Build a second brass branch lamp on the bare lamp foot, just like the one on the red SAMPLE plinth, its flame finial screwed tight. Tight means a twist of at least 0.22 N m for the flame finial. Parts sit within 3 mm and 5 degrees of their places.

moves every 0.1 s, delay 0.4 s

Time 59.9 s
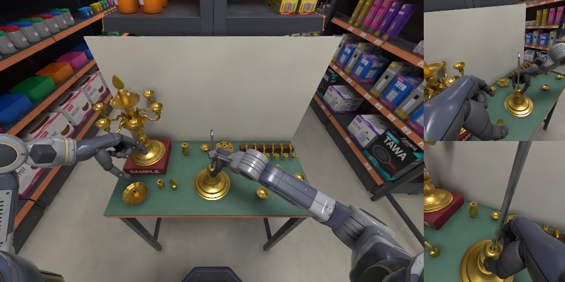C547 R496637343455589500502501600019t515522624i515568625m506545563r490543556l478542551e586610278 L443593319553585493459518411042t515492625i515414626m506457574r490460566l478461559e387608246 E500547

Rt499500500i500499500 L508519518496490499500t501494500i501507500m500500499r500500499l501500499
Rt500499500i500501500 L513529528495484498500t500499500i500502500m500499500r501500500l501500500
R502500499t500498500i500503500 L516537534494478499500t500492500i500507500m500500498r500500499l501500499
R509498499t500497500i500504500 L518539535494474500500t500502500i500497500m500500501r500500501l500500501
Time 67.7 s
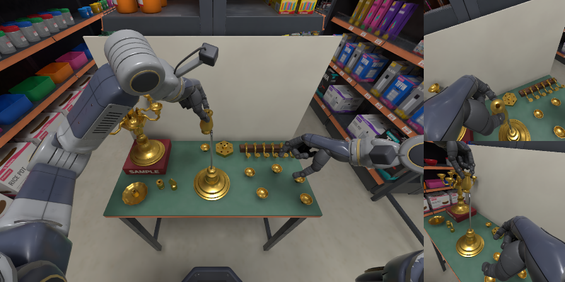C547 R549593316447585495462482591032t515514624i515579625m506544574r490540566l479539559e614589232 L492569342539592501498502400008t518470623i519439624m506455563r490457556l478459551e411573309 E500547

L498507498
L498506499
hold
hold
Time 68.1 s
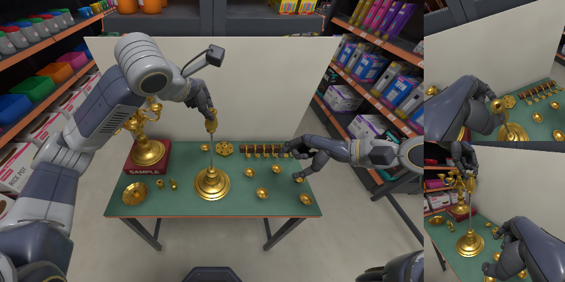C547 R549593316447585495462482591032t515514624i515579625m506544574r490540566l479539559e614590232 L495570344539592502498503400008t519470623i519439624m506455563r490457556l478459551e413573310 E500547

hold
L499508499
L499519499
L498530499
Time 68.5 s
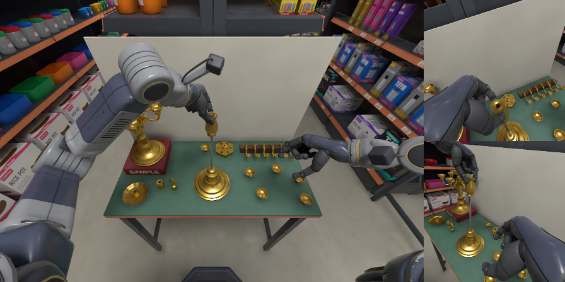C547 R549593316447585495462482591032t515514624i515579625m506544574r490540566l479539559e614590232 L495573344539592502498503400008t520470623i519439624m506455563r490457556l478459551e412576309 E500547

L498539500e492526486
L499546500e491531482
L499549501i501523490e493533479
L499549501e494532477
